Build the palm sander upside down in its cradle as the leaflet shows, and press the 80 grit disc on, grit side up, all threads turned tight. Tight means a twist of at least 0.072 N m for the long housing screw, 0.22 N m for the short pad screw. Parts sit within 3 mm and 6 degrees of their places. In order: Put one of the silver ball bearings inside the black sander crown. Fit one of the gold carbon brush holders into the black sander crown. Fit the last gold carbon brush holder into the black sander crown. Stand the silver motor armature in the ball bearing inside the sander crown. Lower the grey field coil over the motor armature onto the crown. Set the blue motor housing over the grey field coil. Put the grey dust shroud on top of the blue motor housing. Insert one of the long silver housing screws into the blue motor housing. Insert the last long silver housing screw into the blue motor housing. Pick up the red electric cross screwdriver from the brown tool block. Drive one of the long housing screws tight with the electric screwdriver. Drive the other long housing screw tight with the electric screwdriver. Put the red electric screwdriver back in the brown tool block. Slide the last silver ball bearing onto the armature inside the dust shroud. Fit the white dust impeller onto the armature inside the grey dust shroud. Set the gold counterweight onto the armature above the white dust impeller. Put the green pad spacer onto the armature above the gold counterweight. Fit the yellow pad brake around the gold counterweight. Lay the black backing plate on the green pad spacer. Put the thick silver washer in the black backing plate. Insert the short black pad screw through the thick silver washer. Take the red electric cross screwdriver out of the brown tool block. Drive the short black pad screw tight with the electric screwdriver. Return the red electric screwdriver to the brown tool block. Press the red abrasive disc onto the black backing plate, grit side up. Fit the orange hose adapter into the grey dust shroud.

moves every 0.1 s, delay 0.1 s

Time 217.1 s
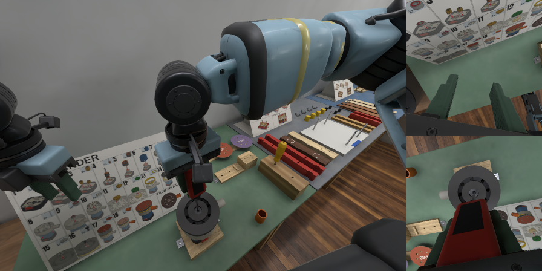C537 R492571299503600502415503448042e565504308 L421574292500600500600500496044e369524236 E484536

hold
R498524500e502508505
Re503508505
hold
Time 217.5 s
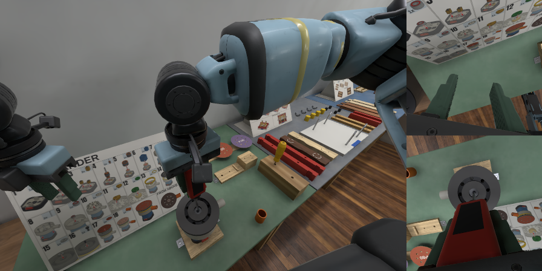C536 R491572299503600502415503448042e565503308 L421574292500600500600500496044e369524236 E484536

hold
hold
hold
hold
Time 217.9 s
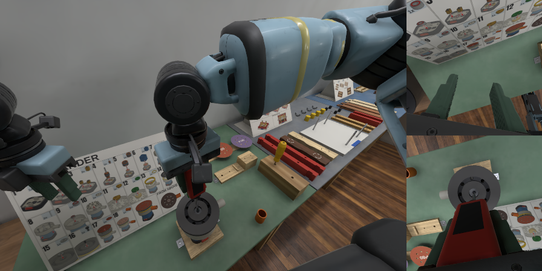C537 R492571299503600502415503448042e565503307 L421573292500600500600500496044e369524236 E484536

R498525500
hold
hold
hold
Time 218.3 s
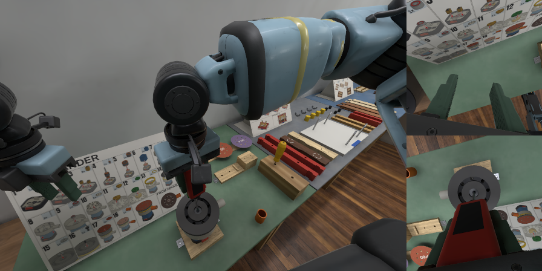C536 R491572299503600502415504448042e565503308 L421573292500600500600500496044e369524236 E484536

hold
hold
hold
R501514502
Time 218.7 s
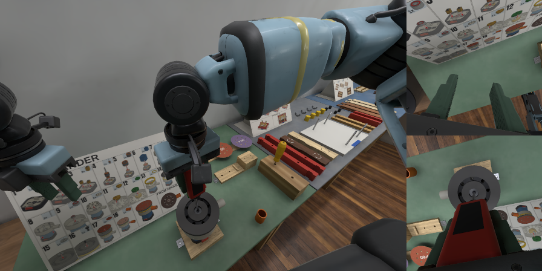C536 R491572299503600502415504448042e565503307 L421573292500600500600500496044e369524236 E484536

R503504503
R504499503
R503495502499500502500
R502487501
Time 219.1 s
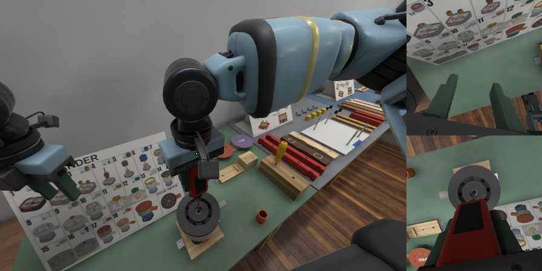C537 R493570299500600500415500448042e569504307 L422573292500600500600500496044e369524235 E484536

R501480501
R505475503e507489492
R513474506
R527481511
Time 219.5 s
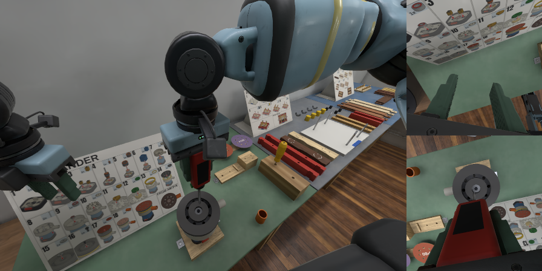C537 R496560301500600500415500448042e573500304 L422573292500600500600500496044e369524235 E484536

R540491517
R549501522e547514494
R553508524e549519492
R554513523e548523490
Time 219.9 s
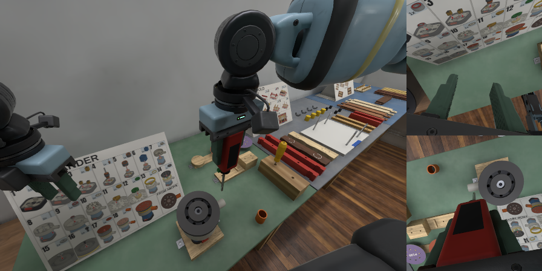C537 R516560310499600500415499448042e593506302 L421573292500600500600500496044e369524235 E484536

R552515523e545525488
R552515523e543525485
R553515523e539526483
R553515524e535526482
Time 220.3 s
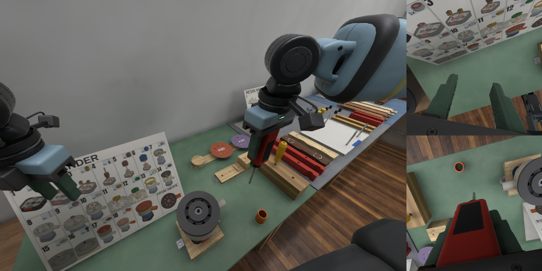C537 R539566321499600500415500448042e612517295 L422573292500600500600500496044e369524235 E484536

R553515524499500499500e531526482
R552513524e527522481
R553515524e524522481
R552516524e521522482
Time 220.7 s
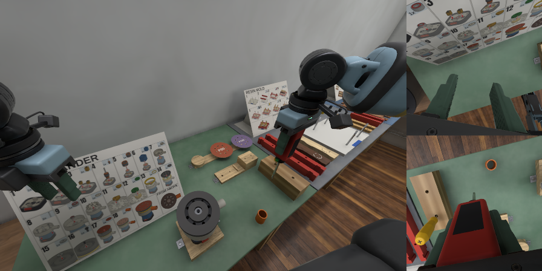C537 R563573331500600500415500448042e625528287 L422573292500600500600500496044e369524235 E484536

R552517524500500500500e516518484
R550518523
R545520521
R533521516
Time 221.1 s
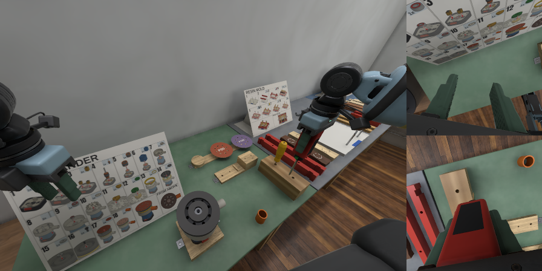C537 R585581341499600499414499448042e631536281 L422573292500600500600500496044e369524235 E484536

R520519510
R508511505
hold
R499500500
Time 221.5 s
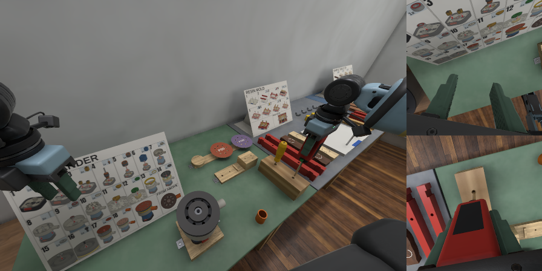C537 R590587344500600500414500448042e632538280 L422573292500600500600500496044e369524235 E484536

hold
R500499500
hold
R500502500
R500508501
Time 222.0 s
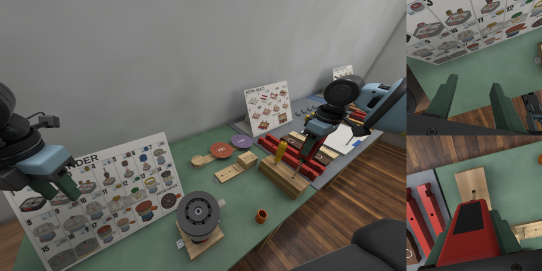C537 R590587344500600500414500448042e632538280 L422573292500600500600500496044e369524235 E484536

R500512502
R500513501
R500517500
R500522500
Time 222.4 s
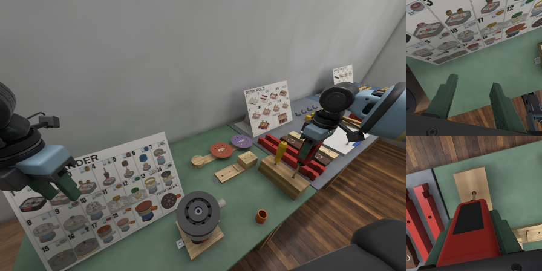C537 R590594344500600500414500448042e632540280 L422573292500600500600500496044e369524235 E484536

R500524500
R500522500
R499517500
R499511500
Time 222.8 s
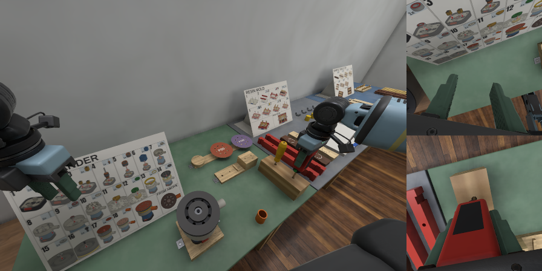C537 R590604344500600500414500448042e632542280 L422573292500600500600500496044e369524235 E484536

R499506500e500497501
hold
hold
R500499500
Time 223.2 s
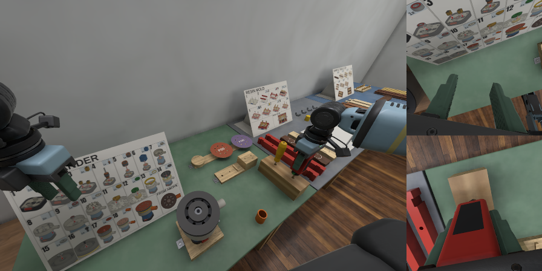C537 R590606344500600500414500448042e632541281 L421573292500600500600500496044e369524235 E484536

hold
R500500500500500500516
hold
hold
hold
